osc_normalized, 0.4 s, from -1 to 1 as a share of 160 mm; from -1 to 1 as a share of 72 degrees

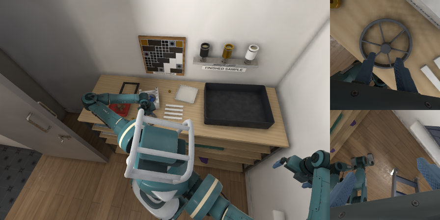R 362 -441 283, 0 0 -100, 0 -100 0, 110. L 256 362 64, 0 0 -100, 93 -38 0, 35. Base. Camera -67 -175 1055, 37 41 -84, 66 -75 -7

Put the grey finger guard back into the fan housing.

[0.000, 0.000, 0.000, 0.000, 0.000, 0.000, -1.00, -0.003, -0.006, -0.004, 0.004, -0.002, 0.004, 0.37, 0.000, 0.000, 0.000]
